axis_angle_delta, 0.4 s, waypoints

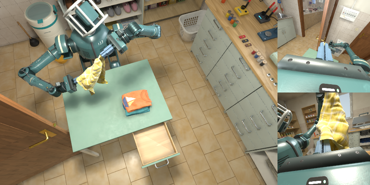R 391 -95 1171, -14 96 24, 99 14 1, 3. L 429 74 1408, 34 -90 -26, -93 -36 0, 3. Base. Camera 1015 108 2184, -39 10 -92, 26 97 0

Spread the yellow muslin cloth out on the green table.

right position: 1.7 -2.8 0.4; rotation: -0.74 -0.05 -0.67 13.5; gripper: 0.0
left position: 1.1 0.4 -2.2; rotation: 0.90 0.34 -0.26 3.8; gripper: 0.5
base: 0.0 0.0 0.0
